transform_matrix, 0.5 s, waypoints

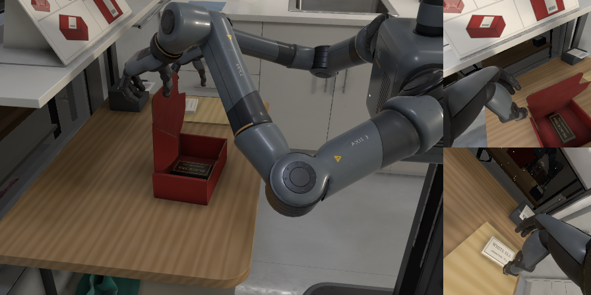R 653 -427 887, 2 -12 -99, 100 5 1, 78, tips 16 -1 124, 28 94 125, 6 94 125, -17 94 121. L 634 88 1080, -4 -34 -94, -99 11 0, 43, tips 17 -17 123, 26 -77 125, 6 -77 124, -15 -77 121. Base. Camera 372 998 1487, 10 -85 -51, -99 -12 1
right matrix: -0.046 0.999 0.016 0.653 0.992 0.048 -0.117 -0.427 -0.118 0.011 -0.993 0.887; gripper: 0.078; thumb: 0.016 -0.001 0.124; index: 0.028 0.094 0.125; middle: 0.006 0.094 0.125; ring: -0.017 0.094 0.121
left matrix: -0.106 -0.994 -0.038 0.634 -0.934 0.113 -0.338 0.088 0.340 0.000 -0.940 1.080; gripper: 0.043; thumb: 0.017 -0.017 0.123; index: 0.026 -0.077 0.125; middle: 0.006 -0.077 0.124; ring: -0.015 -0.077 0.121
base: 0.000 0.000 0.000

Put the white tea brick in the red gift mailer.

right matrix: -0.030 0.999 0.015 0.658 0.991 0.032 -0.128 -0.433 -0.129 0.011 -0.992 0.806; index: 0.028 0.094 0.124
left matrix: -0.106 -0.994 -0.038 0.633 -0.934 0.113 -0.339 0.089 0.341 0.000 -0.940 1.081; thumb: 0.017 -0.016 0.123; ring: -0.016 -0.078 0.121
